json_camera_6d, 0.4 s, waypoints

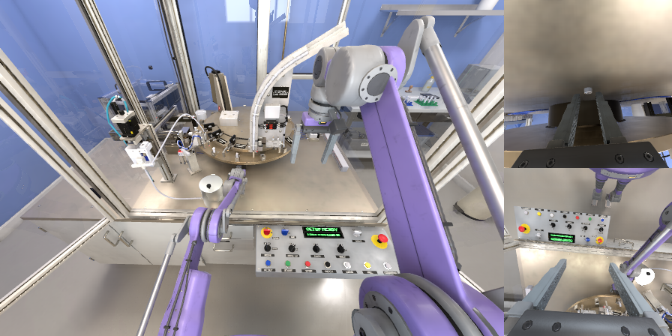R 166 -26 506, 0 73 68, -100 -1 1, 80. L -78 15 1147, 1 -11 99, -100 -1 0, 29. Camera 815, 0 -74 -68
{"right": {"position": [0.166, -0.026, 0.506], "rotation": [-0.020, 0.680, -0.733, -1.000, -0.013, 0.015], "gripper": 0.080}, "left": {"position": [-0.078, 0.015, 1.147], "rotation": [-0.008, 0.994, 0.114, -1.000, -0.009, 0.004], "gripper": 0.029}}

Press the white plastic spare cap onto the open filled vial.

{"right": {"position": [0.166, -0.026, 0.506], "rotation": [-0.020, 0.680, -0.733, -1.000, -0.013, 0.015], "gripper": 0.080}, "left": {"position": [-0.079, 0.010, 1.170], "rotation": [-0.008, 0.993, 0.116, -1.000, -0.009, 0.005], "gripper": 0.025}}
